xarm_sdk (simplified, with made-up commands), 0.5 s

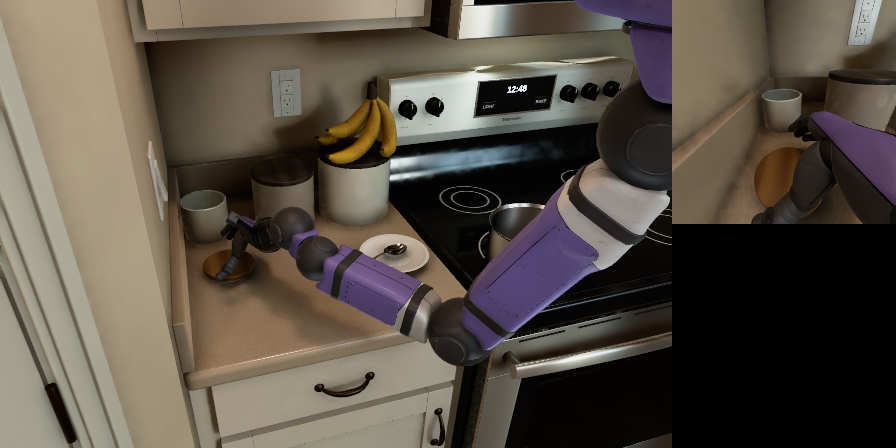R 424 -531 36, 63 -22 -74, -20 -97 12, 93, tips 15 -19 117, 21 113 113, 4 115 116, -13 116 113, -29 112 91. Base. Camera 448 371 606, -25 -83 -50, -96 29 0
arm.set_servo_cartesian([423.8, -531.0, 35.8, 171.1, -41.1, -5.5])
arm.set_gripper_position(850)
arm.move_thumb(15.0, -18.6, 117.4)
arm.move_index(21.2, 112.9, 112.6)
arm.move_middle(4.0, 114.9, 116.2)
arm.move_ring(-12.5, 116.3, 113.3)
arm.move_little(-28.5, 111.6, 90.9)
base.move(0.0, 0.0, 0.0)

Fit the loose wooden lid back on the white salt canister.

arm.set_servo_cartesian([424.7, -532.0, 17.3, 171.0, -41.1, -5.5])
arm.move_thumb(14.6, -20.6, 115.9)
arm.move_index(21.2, 114.2, 111.9)
arm.move_middle(4.0, 115.4, 116.0)
arm.move_ring(-12.6, 116.3, 113.3)
arm.move_little(-28.9, 111.5, 91.2)
base.move(-0.1, 0.0, 0.0)
